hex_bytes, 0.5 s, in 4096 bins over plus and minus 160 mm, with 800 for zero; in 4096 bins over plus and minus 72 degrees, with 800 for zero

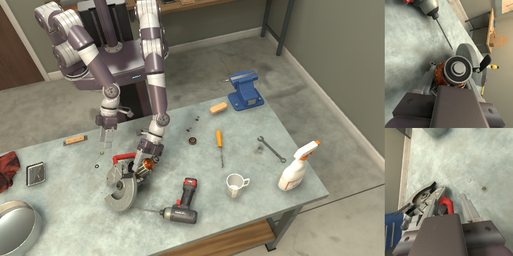R -395 940 681, -23 80 -55, -55 36 75, 56. L -238 1001 583, -38 60 -70, -65 -71 -27, 62. Base. Camera 2007, -3 78 62, 100 3 0

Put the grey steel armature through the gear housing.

7F77FF7F68008008006707EA7A181F81F7D46F172E800800800
